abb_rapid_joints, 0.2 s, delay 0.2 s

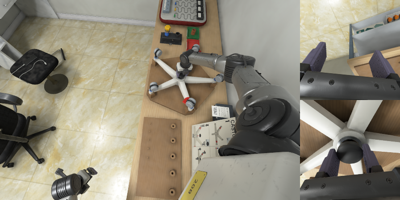R joints 16 58 -41 54 75 -56 29, 371 -641 123, 0 0 -100, -70 -71 0, 52. L joints 7 26 -31 101 26 -94 33, 393 217 167, 0 0 -100, 0 -100 0, 94. Torso joints 626. Base. Head -52 66. Camera 197 -47 952, 25 -32 -91, -79 -62 0
T_ROB_R: MoveAbsJ [16.5,58.3,-41.4,54.0,74.9,-55.8,29.1], vmax, fine, tool0;
T_ROB_R: g_MoveTo 51.9;
T_ROB_L: MoveAbsJ [7.4,25.7,-31.0,101.4,25.9,-93.9,32.8], vmax, fine, tool0;
T_ROB_L: g_MoveTo 94.0;
Set_torso [626.2];
Set_base [0.0,0.0,0.0];
Set_head [-52.0,66.0];

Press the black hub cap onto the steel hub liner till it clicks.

T_ROB_R: MoveAbsJ [17.1,56.6,-41.5,51.2,74.5,-55.2,27.6], vmax, fine, tool0;
T_ROB_R: g_MoveTo 41.9;
Set_base [-0.1,0.1,0.0];
